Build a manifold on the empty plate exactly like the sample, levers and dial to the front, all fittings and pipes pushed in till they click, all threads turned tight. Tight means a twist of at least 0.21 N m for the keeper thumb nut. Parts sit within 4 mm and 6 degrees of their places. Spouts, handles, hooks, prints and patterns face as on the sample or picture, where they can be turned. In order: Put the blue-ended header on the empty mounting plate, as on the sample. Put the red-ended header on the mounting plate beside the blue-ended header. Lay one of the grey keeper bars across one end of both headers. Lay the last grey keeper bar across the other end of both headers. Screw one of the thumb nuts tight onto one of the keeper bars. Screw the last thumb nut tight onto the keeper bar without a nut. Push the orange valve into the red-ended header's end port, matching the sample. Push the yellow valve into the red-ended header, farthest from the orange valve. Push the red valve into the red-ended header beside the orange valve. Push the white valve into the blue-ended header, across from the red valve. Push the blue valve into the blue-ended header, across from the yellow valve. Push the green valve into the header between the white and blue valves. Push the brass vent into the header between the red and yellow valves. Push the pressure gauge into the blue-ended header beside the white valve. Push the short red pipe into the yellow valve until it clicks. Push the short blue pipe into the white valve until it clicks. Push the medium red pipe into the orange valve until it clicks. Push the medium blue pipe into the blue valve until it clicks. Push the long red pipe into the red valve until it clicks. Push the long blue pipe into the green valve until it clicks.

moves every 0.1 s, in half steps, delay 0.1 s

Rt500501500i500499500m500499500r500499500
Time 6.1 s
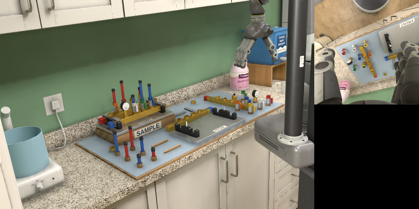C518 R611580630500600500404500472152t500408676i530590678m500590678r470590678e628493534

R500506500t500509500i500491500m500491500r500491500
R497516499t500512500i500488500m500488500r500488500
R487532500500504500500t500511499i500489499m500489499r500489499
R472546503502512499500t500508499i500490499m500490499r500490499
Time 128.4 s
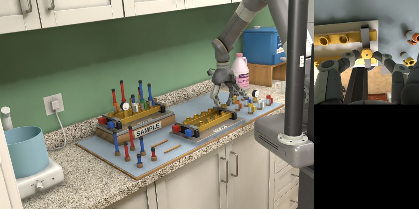C518 R572630633500600500583500555033t500471676i530623659m500527678r470619662e608501563

R500500500500400500500r500503497
R502500499500400500500
R502500499500398500500r500501499
R500500500500398500500
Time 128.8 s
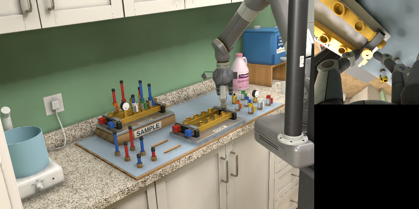C518 R572630633500600500512500599033t500471676i530625657m500527678r470625657e610501564

R500500500500400500500
R500500500500400500500
R500500500501400502500
R502500499504402503500
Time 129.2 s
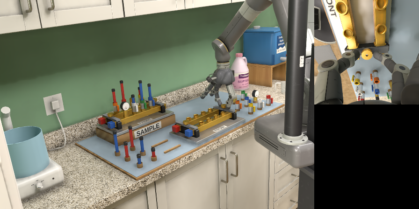C518 R571630633499600500439499579033t500471676i530625657m500527678r470625657e613501566

R502500499504406504500
R502498499503406505500
R501500502500408504500
R501500502500408504500
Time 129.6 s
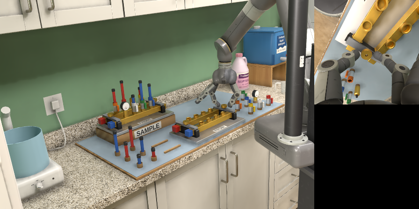C518 R572630632496600501404496527033t500471676i530625657m500527678r470625657e617500566

R501500502500406504500
R501500502499406503500
R501500502499410503500
R498500501498422501500
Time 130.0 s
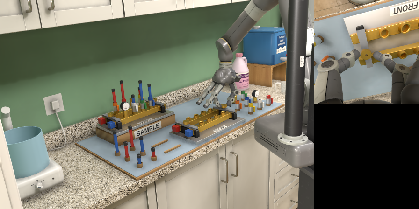C518 R572630633493600496414493450033t500471676i530625657m500527678r470625657e621501570

R500500500500444500500
R500500500500474500500
R500498500500494500500
hold
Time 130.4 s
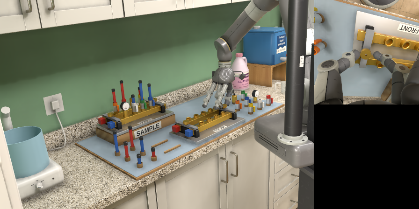C518 R572630633495600494436492424033t500471676i530625657m500527678r470625657e622502572

R500500500
Rt500505500m500495500
hold
R500500500500502500500t500505500m500495500
Rt500501499m500499499
